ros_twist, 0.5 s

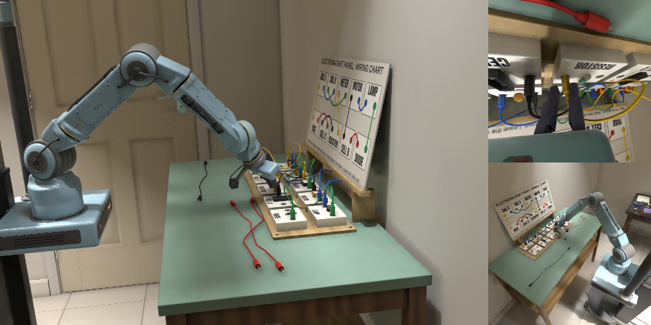R 701 -55 864, 50 27 -82, -47 88 1, 16. Base. Camera 468 -1476 1304, 10 96 -25, 99 -12 -6

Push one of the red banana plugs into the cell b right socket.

twist: {linear: {x: -0.051, y: -0.015, z: 0.096}, angular: {x: -0.18, y: 0.41, z: -0.25}}
gripper: {position: 0.021}
cmd_vel: {linear: {x: 0.000, y: 0.000}, angular: {z: 0.000}}
